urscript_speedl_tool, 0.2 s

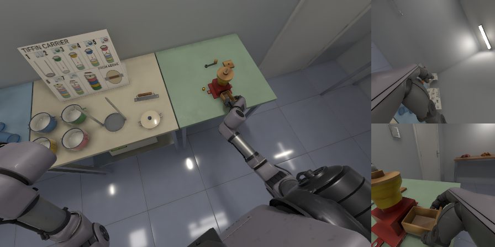R 261 741 430, -26 75 60, 91 -2 42, 47, tips 16 11 124, 23 73 125, 5 74 125, -11 40 67, -27 38 60. L -548 301 101, -70 -9 71, 72 -9 69, 96, tips 15 12 123, 26 -105 124, 5 -106 125, -16 -106 122, -40 -102 103. Base. Camera 784, 0 93 36, 100 0 0

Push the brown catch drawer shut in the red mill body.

speedl(in_tool([0.004, -0.001, 0.019, -0.01, -0.01, -0.01]), a=5) # right
rq_move(169) # right
set_thumb([0.000, 0.000, 0.000]) # right
set_index([0.000, 0.000, 0.000]) # right
set_middle([0.000, 0.000, 0.000]) # right
set_ring([0.000, 0.000, 0.000]) # right
set_little([0.000, 0.000, 0.000]) # right
speedl(in_tool([0.000, 0.000, 0.000, 0.00, 0.00, 0.00]), a=5) # left
rq_move(0) # left
set_thumb([0.000, 0.000, 0.000]) # left
set_index([0.000, 0.000, 0.000]) # left
set_middle([0.000, 0.000, 0.000]) # left
set_ring([0.000, 0.000, 0.000]) # left
set_little([0.000, 0.000, 0.000]) # left
set_base([0.000, 0.000, 0.00])
